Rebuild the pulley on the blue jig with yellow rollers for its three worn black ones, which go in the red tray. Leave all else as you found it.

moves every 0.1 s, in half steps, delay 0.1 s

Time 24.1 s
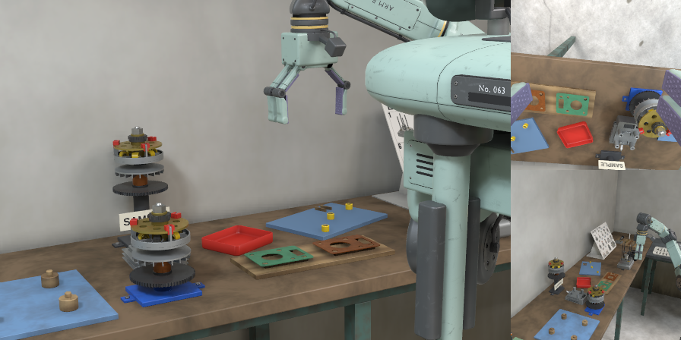C512 R522554610500600500415500447120e601536609

hold
B503498500
B511493500
B523485500
B534477500
B543471501
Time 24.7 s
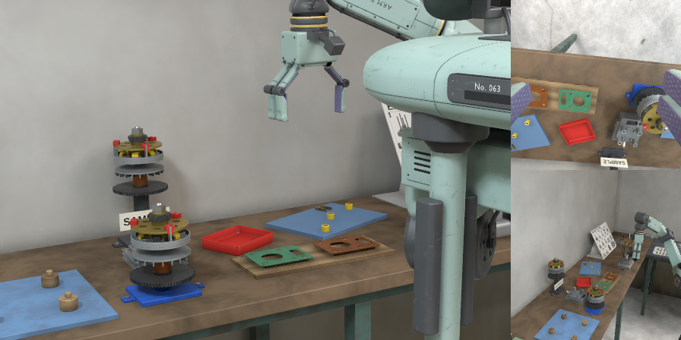C512 R522554620500600501415501447120e601536619

B550467501
B555464501
B556463500
B553465500
B550467500
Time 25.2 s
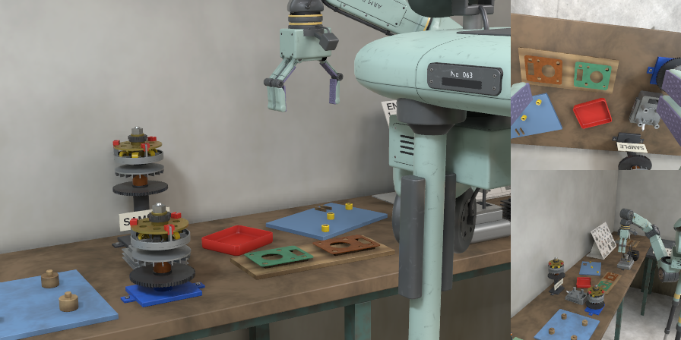C512 R523554652500600500415500447120e602536651

B544471501
B534478500
B524484500
B512492500
hold
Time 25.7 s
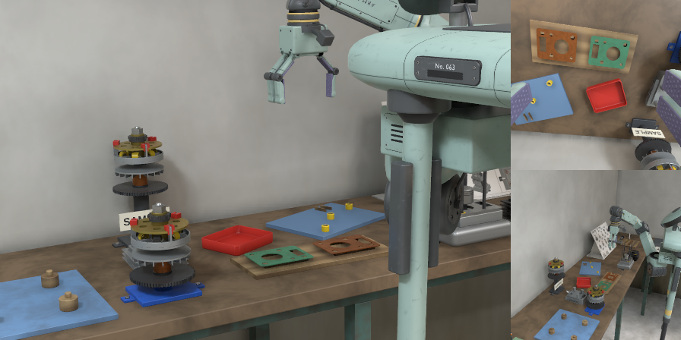C512 R523554672500600500416500446120e602536670

hold
hold
hold
hold
hold
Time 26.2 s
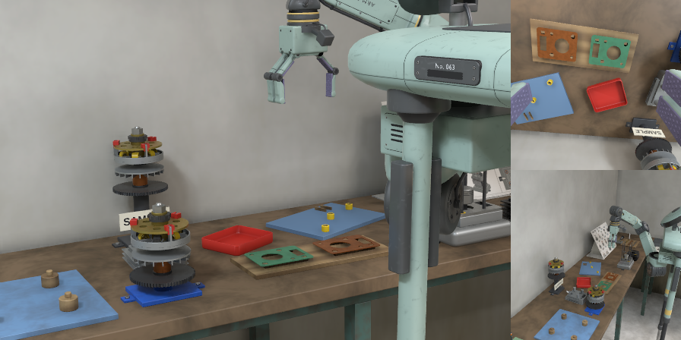C512 R523554671500600500416500446120e602536670

R493502497500516500460
R484506493500538500460e491490496
R468512484500568500460e477494507
R454518475500592500460e462500516
R445522471500606500460e452502520
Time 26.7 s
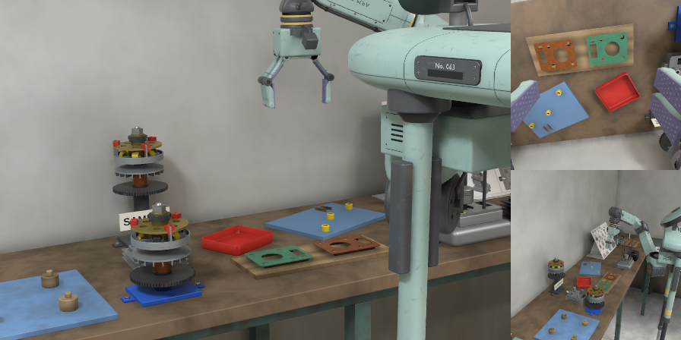C512 R517556668500600500401500486101e598535671

R439524469500616500460e446504522
R438522468499618502460e445502522
R439524469499620502461e444504519
R439524471499620502500e443504516
R439524471500622500500e442504514
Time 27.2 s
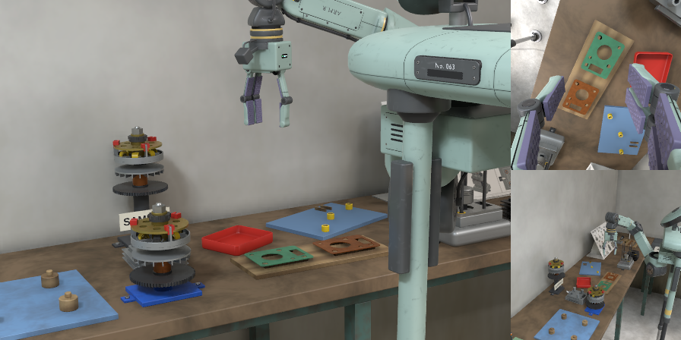C512 R502562660501600500437500578055e583536675

R439522469500620500500e441504511
R438522468499620502500e439506510
R439522471499618502500e442506507
R439522469499618502500e441504505
R439524469500618500500e440504502
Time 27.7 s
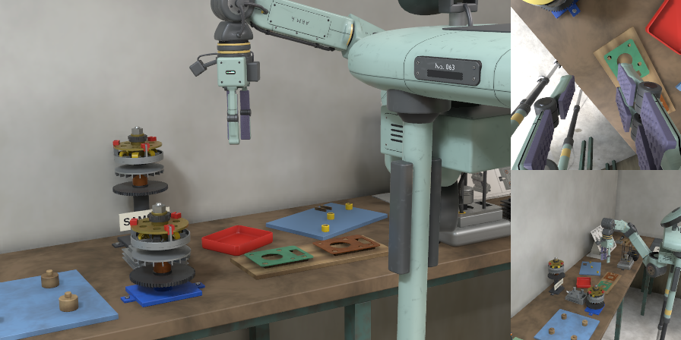C512 R486568652500600499536500593044e568536677

R441524470500616500500e442504498
R441524470500618500500e441504496
R441522470499616502500e441508496
R440522472501614503500e430528504
R440524472500612500500e422544509
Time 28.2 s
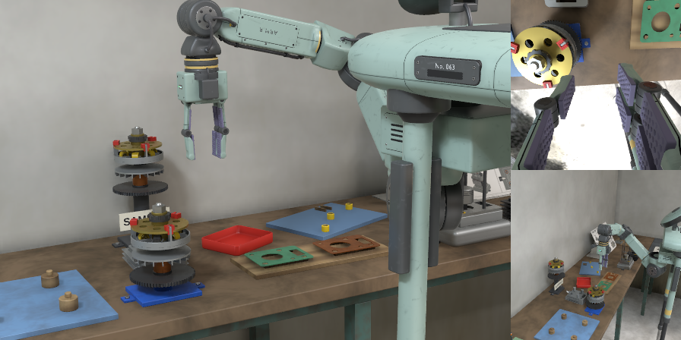C512 R471574644500600500598500519044e551539676

R442524472500606500500e421544505
R443524471500596500500e436522492
R445526471502574501500e450502480
R449524473501546503500
R459522480499522502500
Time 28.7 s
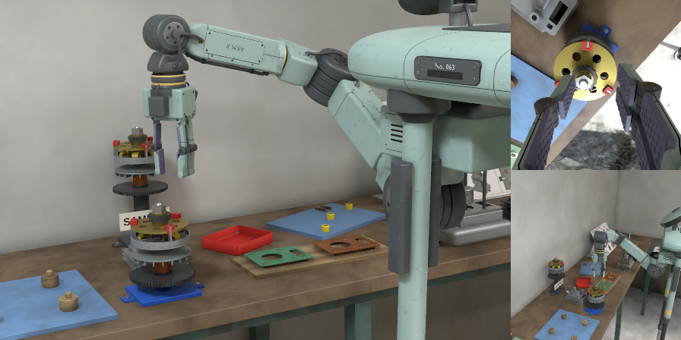C512 R457580637500600501586500449044e535544674

R472518485
R485520494
R496522498
hold
hold
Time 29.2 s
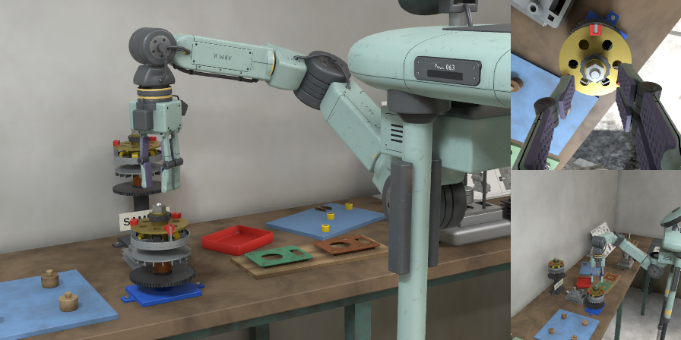C512 R453585635500600500584500446044e532545673

R501500498
hold
R500502500500502500488
R497512501
R498524499
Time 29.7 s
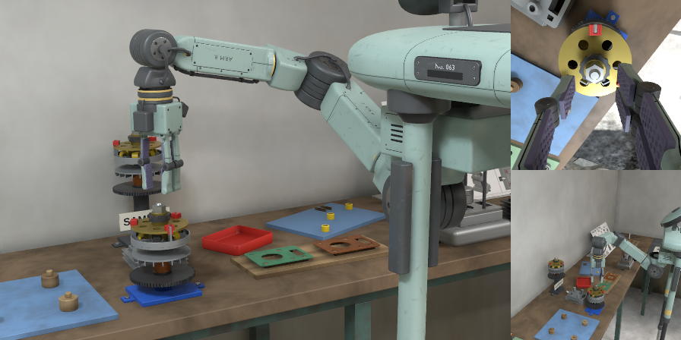C512 R453586635499600500584500445037e532545673

R496538498500502500500
R498542499
R500534500
R500522500
R500510500
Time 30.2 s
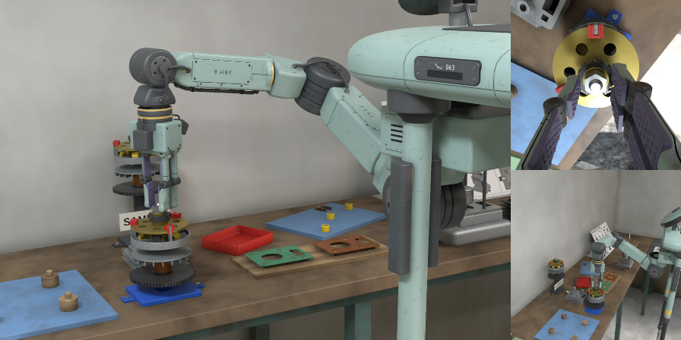C512 R452594635500600500583500445032e532548675

hold
hold
R500500500500500500478
hold
hold
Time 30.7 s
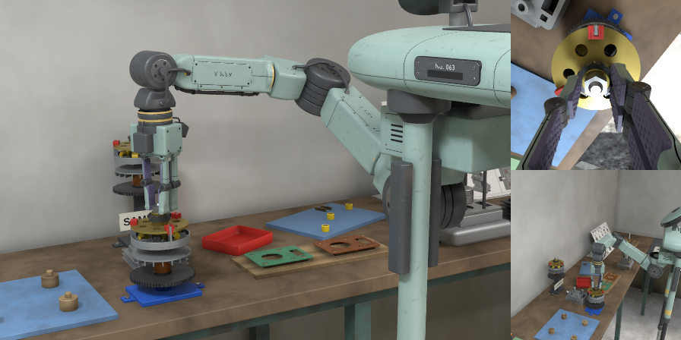C512 R452595635499600500583500445025e532549675

hold
hold
hold
hold
hold
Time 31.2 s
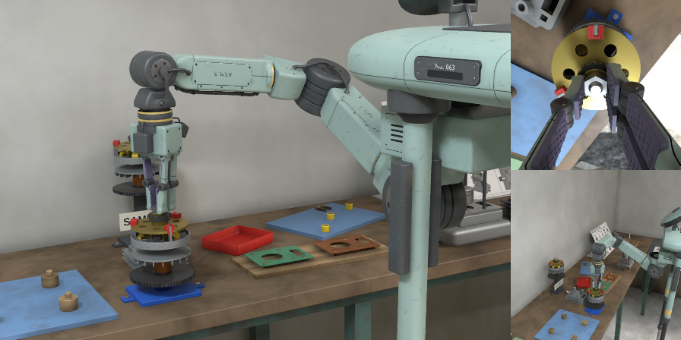C512 R452595635499600500583500445021e532549675

R500500500500464500500
R500500500500424500500
R500500500500394500500e484540512
R500500500500384500500
R501500498500376500500
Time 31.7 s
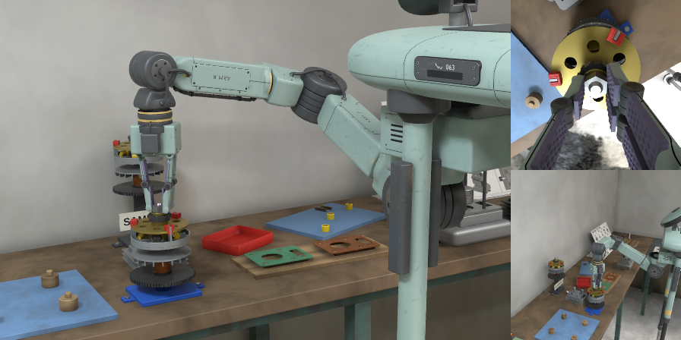C512 R452595635500600500600500507021e529555677

R501500498500374500500
R501500498500372500500
R501500498500376500500e497510503
R501500498499372502500
R501500498499376502500e504492500
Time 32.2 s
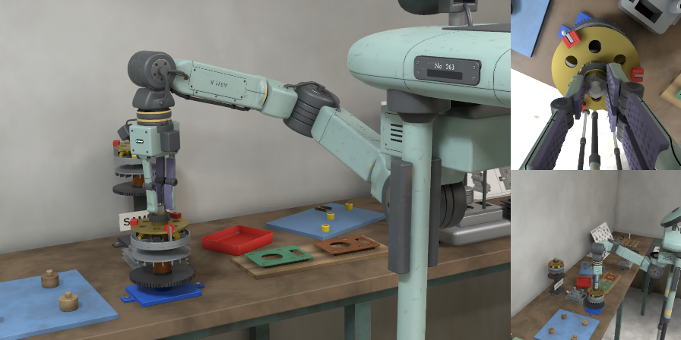C512 R452595635500600500539500592021e527561678

R501500498500374500500
R503500499500374500500e505490498
R502500501500372500500
R502500501500376500500e502500501
R502500501500374500500e502500501
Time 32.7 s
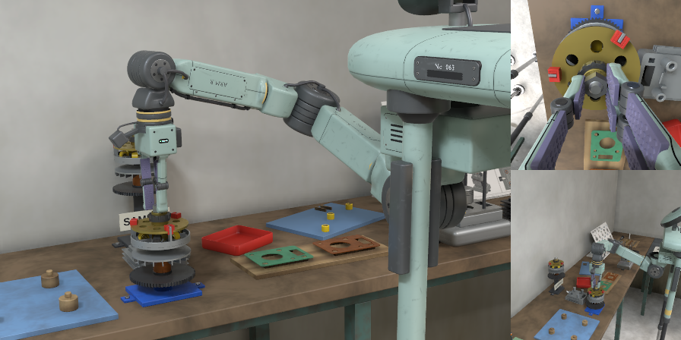C512 R452595634501600500435500576021e527560678

R502500501500374500500e502498501
R502500501500374500500e503494499
R500500500500372500500
R500500500500372500500e503496499
R500500500500374500500
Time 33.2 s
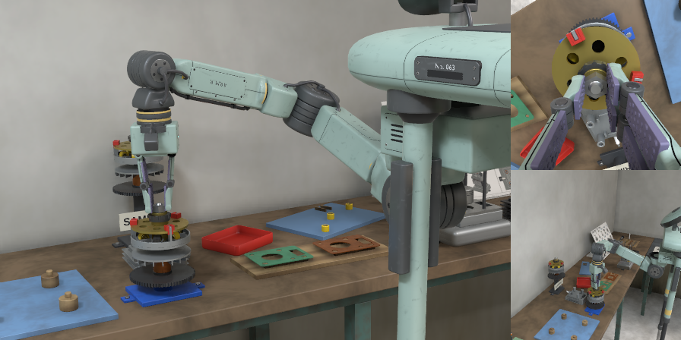C512 R452595634501600500403501476021e527560678

R502500501500374500500e506494501
R500500500500376500500e504500502
R500500500500374500500e504498502
R500500500499376502500e502498501
R500500500499382502500
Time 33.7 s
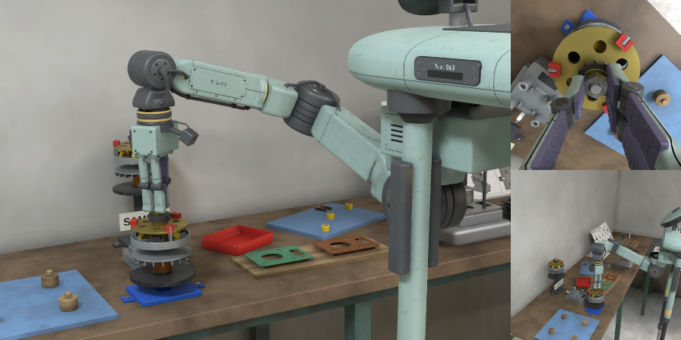C512 R452595634500600501478501403021e527559678

R500500500500394500500
R500500500500420500500
R500500500500448500500
R500500500500474500500
hold
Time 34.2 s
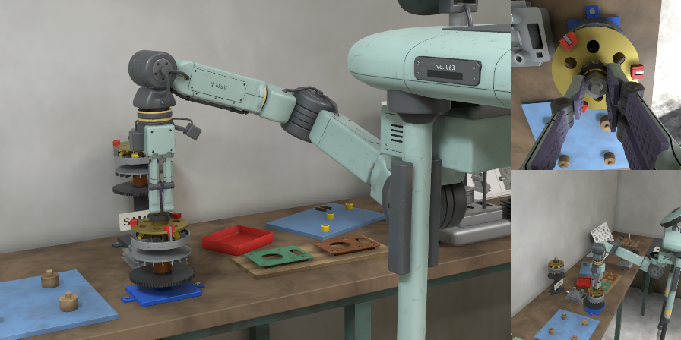C512 R452595635500600500539500408021e526563678

hold
R500500500500500500510
R500500500500500500509
hold
hold
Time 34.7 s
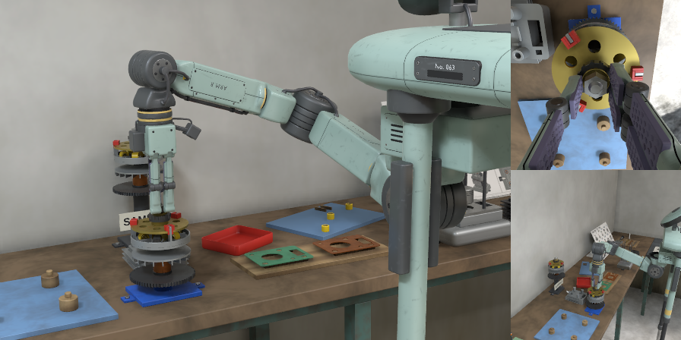C512 R452595634500600500540500408030e526563678

R500500500500506500500
R500500500500538500500
R500500500500574500500
R500500500500600500500
R500500500500614500500
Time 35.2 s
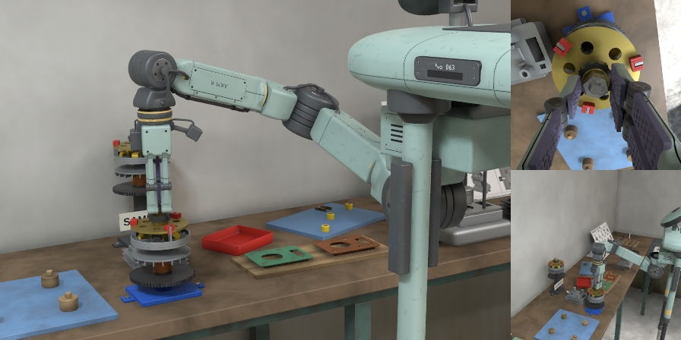C512 R452595634500600501497501400030e527560678

R500500500500624500500
R500500500500626500500e517458490
R500500500498626499500
R500498500497626501500e511476494
R500500500500624500500e505490498
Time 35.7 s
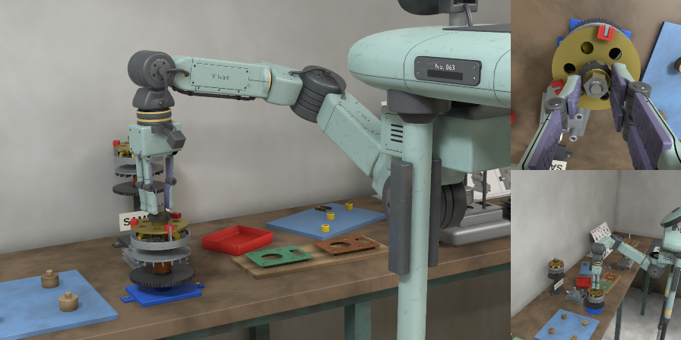C512 R452595634500600500410500457030e531551676

R500500500500624500500e500500500
R500500500500626500500e500498500
R500500500500626500500e501504503
R500500500500624500500e503496499
R500500500500624500500e500500500
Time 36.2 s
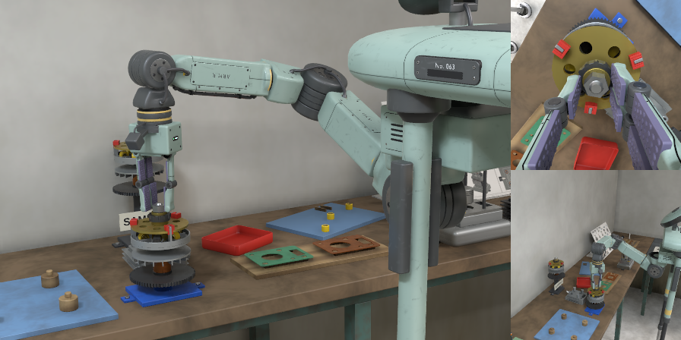C512 R452595634500600500421500561030e531551676

R500500500500624500500e503496499
R500500500500624500500e498508504
R500500500500624500500
R500500500498624499500e499504502
R500500500500626500500e503498499
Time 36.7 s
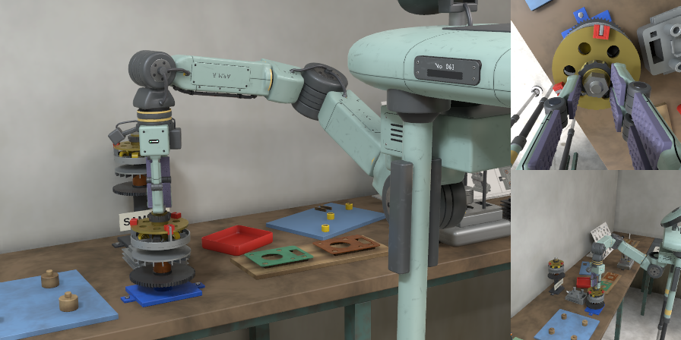C512 R453595634500600500519500598030e531550676

R500502500500624500500e499506502
R500500500500624500500e502498501
R500500500500624500500e498506504
R499500502500616500500
R500500500498606499500e497506501
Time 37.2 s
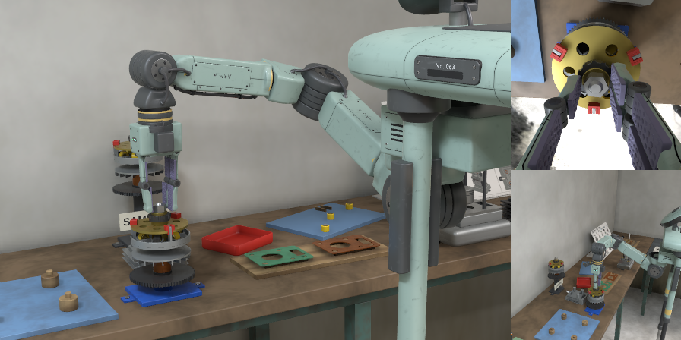C512 R452595634500600500595500531030e531551676

R500498500500582500500e497510503
R500500500500552500480
R500500500500526500500
hold
hold
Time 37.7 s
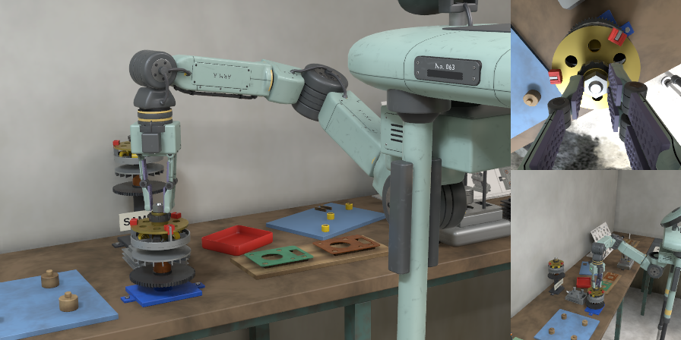C512 R452595634499600500599501488022e531551676

hold
hold
hold
hold
R500500500500494500500
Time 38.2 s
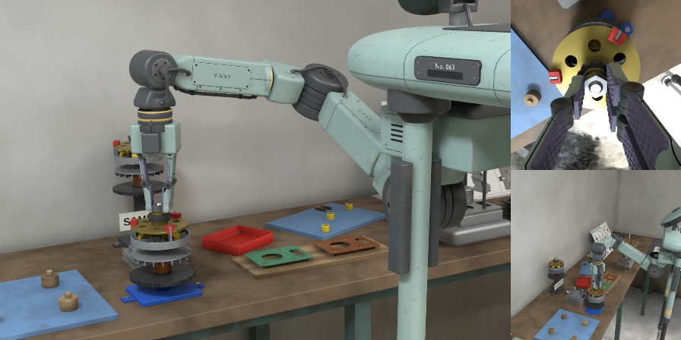C512 R452595634499600500599501488021e531551676

R500500500500464500500
R500500500500428500500
R500500500500398500500
R500500500500382500500
R500500500500376500500
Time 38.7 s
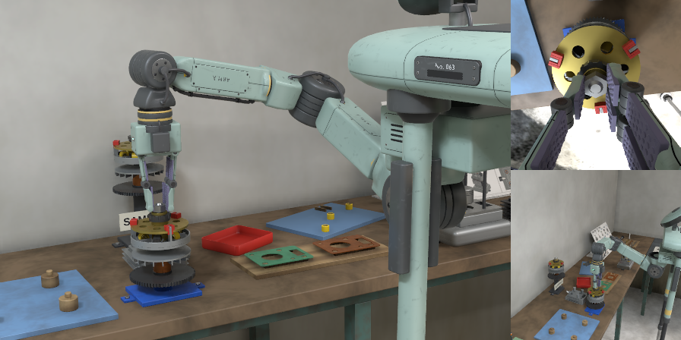C512 R452595634500600500586500551021e529557677

R500500500500376500500e489522504
R500500500500374500500e495512502
R500500500500374500500e497506501
R500500500499374502500e501496498
R500500500499376502500
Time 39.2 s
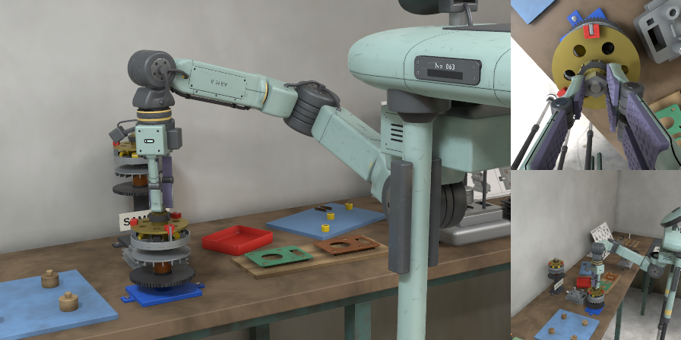C512 R452595635501600500494500600021e527560678

R500500500499374502500e503496499
R500500500499374502500
R500500500499372502500e503492499
R500500500500374500500
R500500500500374500500e500498500
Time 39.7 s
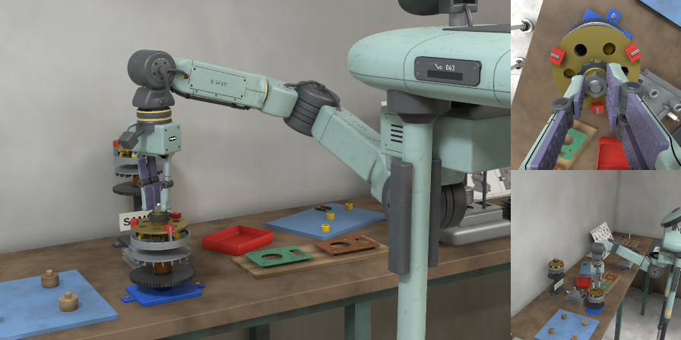C512 R452595635501600500408501539021e527560678

R500500500500376500500e502498501
R500500500500376500500e502500501
R500500500499376502500e504496500
R500500500499376502500
R500500500499376502500e504498502
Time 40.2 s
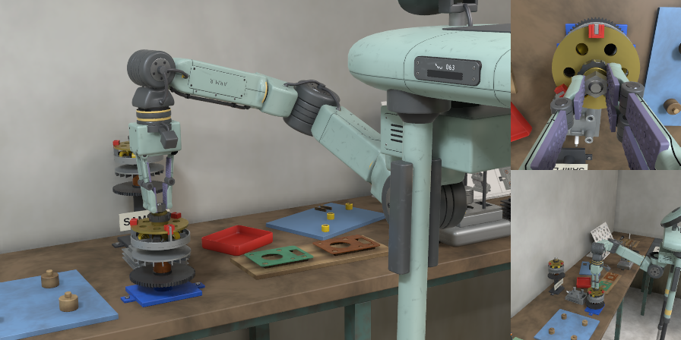C512 R452594635500600500423500436021e527560678

R500500500500376500500e502500501
R500500500500374500500
R500500500499380502500e501504503
R500500500499396502500
R502500501500420500500
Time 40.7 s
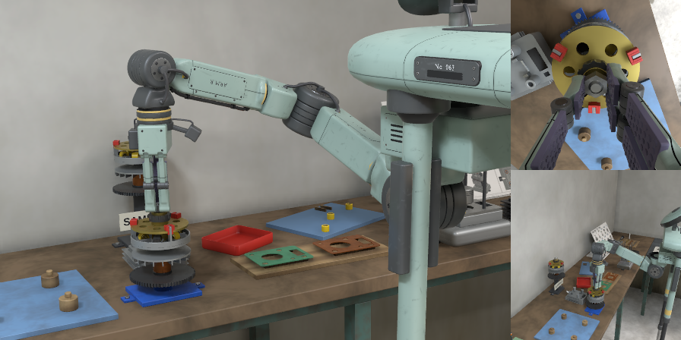C512 R452594634500600500516500401021e527560678

R500500500500448500500e497508501
R500500500500474500500
hold
hold
R502500501500500500510
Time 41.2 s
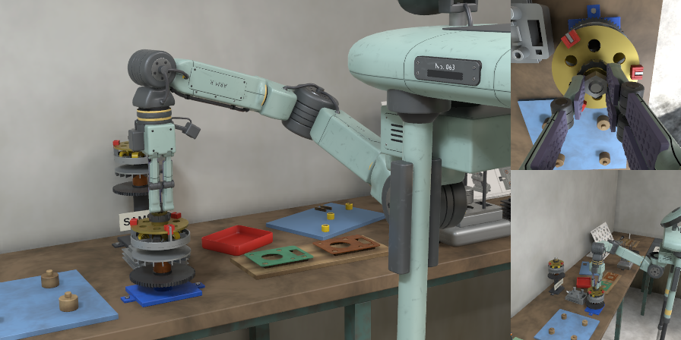C512 R452594634500600500540500408021e526561678

R502500501500500500509
hold
hold
R498500499500506500500
R498500499500536500500
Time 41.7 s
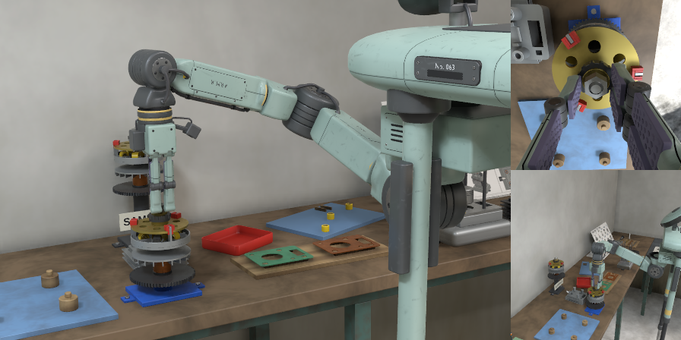C512 R452594635500600500539500408030e526561678

R500500500500572500500
R502500501500602500500
R500500500500618500500
R500500500500622500500
R500500500500624500500
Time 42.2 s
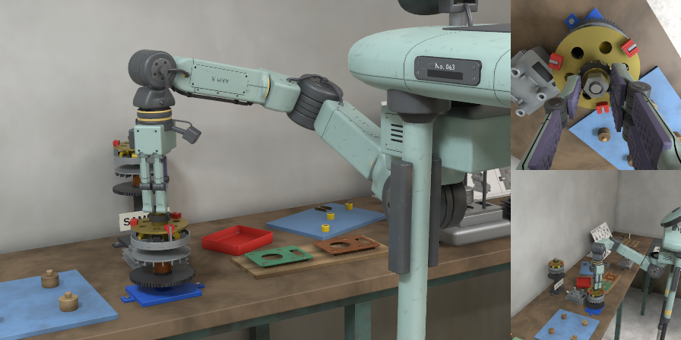C512 R452595634500600500455500410030e529555677

R500500500500626500500
R500500500500626500500e507484494
R500498500498626499500e499506502
R500500500498624499500e499504502
R500500500500626500500e499504502
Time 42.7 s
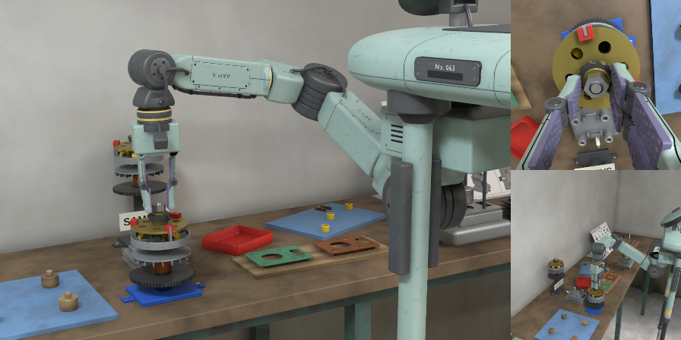C512 R452594635501600500400501499030e531551676

R500500500500626500500e502496501
R500500500500626500500e499504502
R500500500500628500500e503494499
R500500500500626500500e500502500
R500500500500626500500e503496499
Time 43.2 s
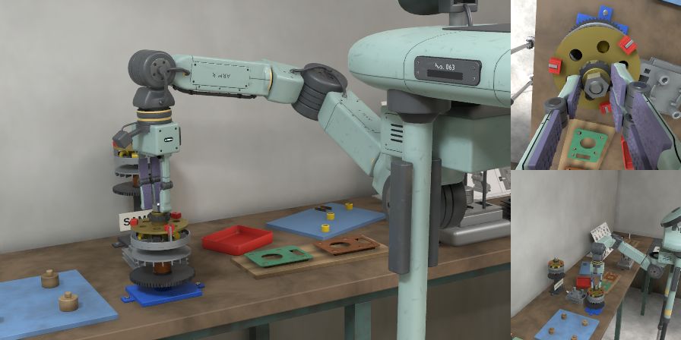C512 R452594634500600500454500589030e531551676

R500500500500626500500e498508504
R500500500500626500500e502498501
R500500500498624499500e499504502
R500500500498624499500e503494497
R500500500500622500500e500502500
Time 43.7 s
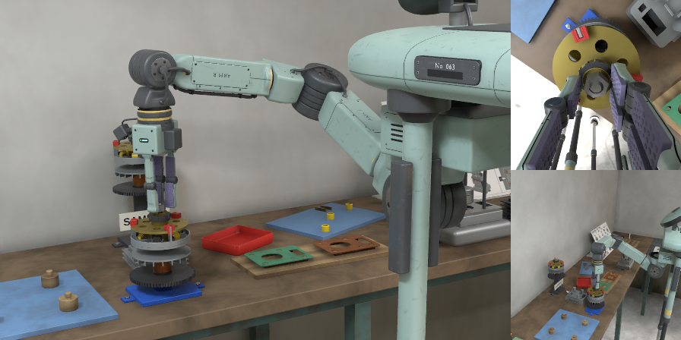C512 R452594634500600499558501581030e531551676

R500500500500624500500e500500500
R500500500500620500500e497508503
R500500500500608500500
R500500500500580500500e502490496
R500500500500552500480e500500500
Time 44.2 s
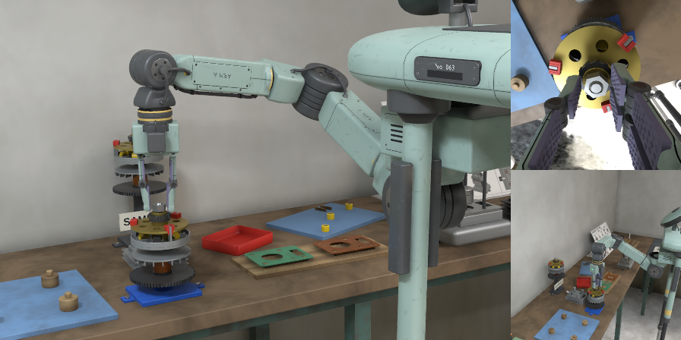C512 R452594634499600500600501500030e531550676

R500500500498526499500
hold
hold
R500500500
hold
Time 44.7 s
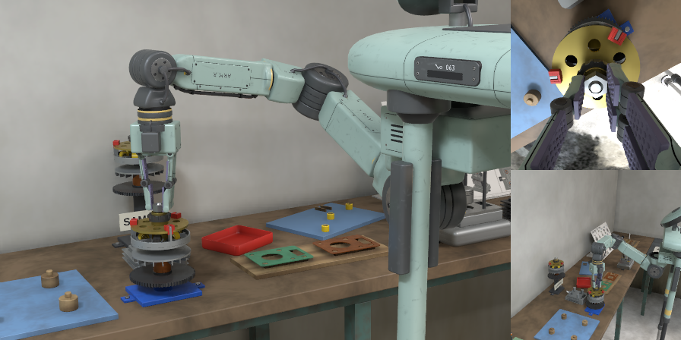C512 R452594634500600500599500488022e531551676

hold
hold
R500500500500494500500
R500500500500464500500
R500500500502428501500
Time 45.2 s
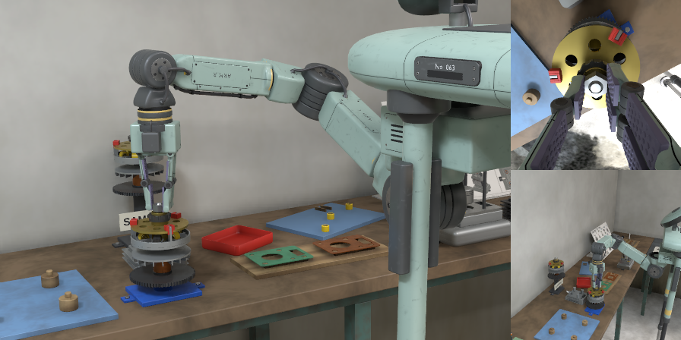C512 R452594634500600500600500498021e531552676

R500500500502398501500
R500500500500384500500e483540510
R500500500500376500500
R500500500500376500500e491522505
R500500500500376500500e497506501
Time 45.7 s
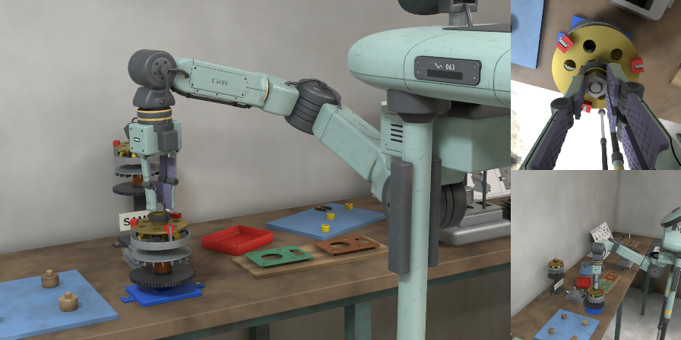C512 R452594634500600500556500583021e527559678

R500500500499376502500e499504502
R500500500499374502500e502498501
R500500500500372500500
R500500500500376500500e501496498
R500500500500374500500
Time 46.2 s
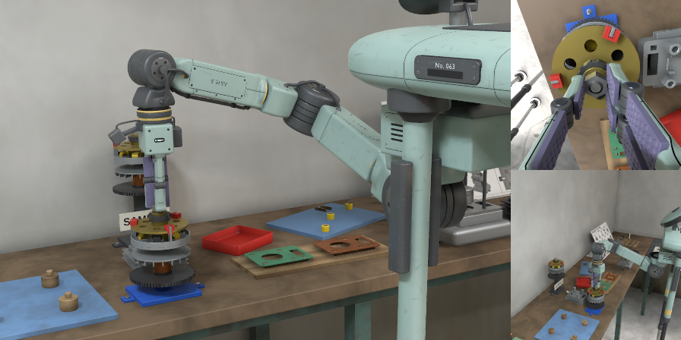C512 R452594635501600500451500587021e527560678

R500500500499376502500e503494499
R500500500500374500500e500500500
R500500500500376500500e503496499
R500500500500376500500e502500501
R501500498500374500500e499504502
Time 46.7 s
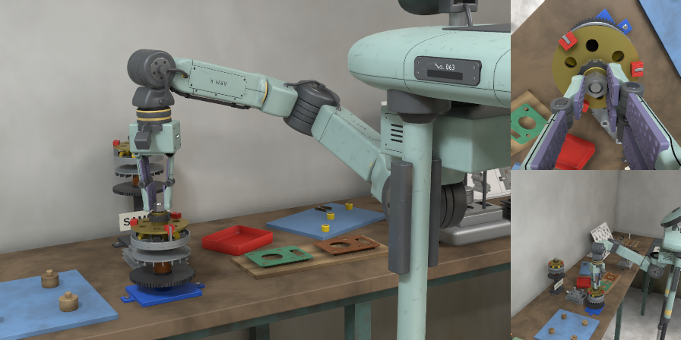C512 R452594635500600500400501497021e527559678

R501500498500374500500e502498501
R501500498500374500500
R500500500500372500500e504494500
R500500500500374500500
R502500501500376500500e498512504
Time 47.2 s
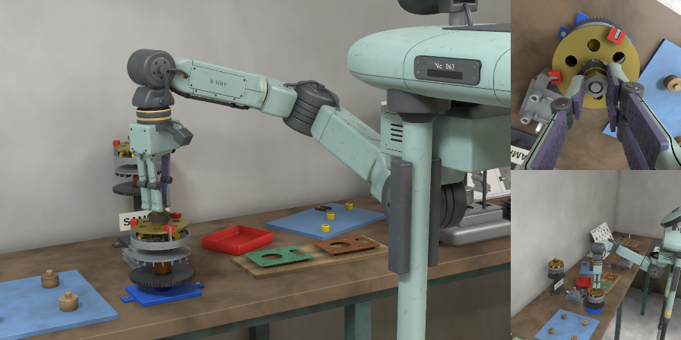C512 R452594635500600501458501409021e527559678

R500500500500382500500e502502501
R500500500500392500500e504496500
R500500500500422500500
R502500501500448500500
R502500501500474500500
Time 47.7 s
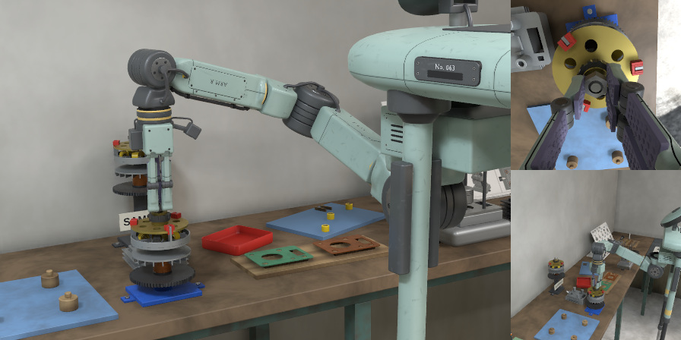C512 R452594634500600501536501407021e526561678

hold
hold
R500500500500500500510
R500500500500500500509
hold
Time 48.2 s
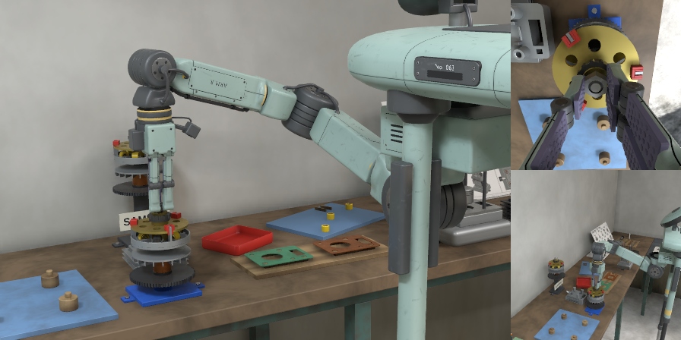C512 R452594634500600501540501408025e526561678

hold
R500500500500508500500
R500500500500538500500
R500500500500572500500
R500500500500600500500
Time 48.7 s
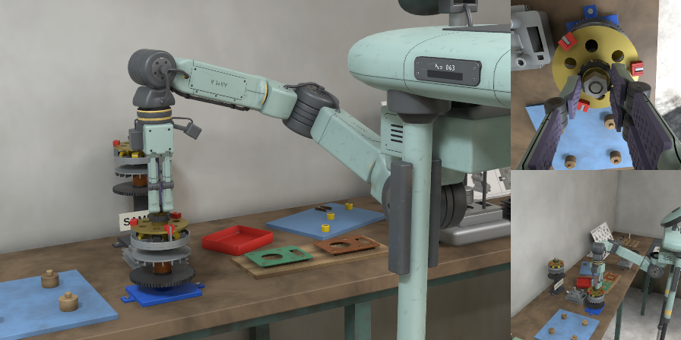C512 R452594634500600501515501401030e527560678

R500500500500616500500
R500500500500626500500
R502498501498626499500e519458491
R502498501498624499500e514470493
R500500500500622500500e506486496
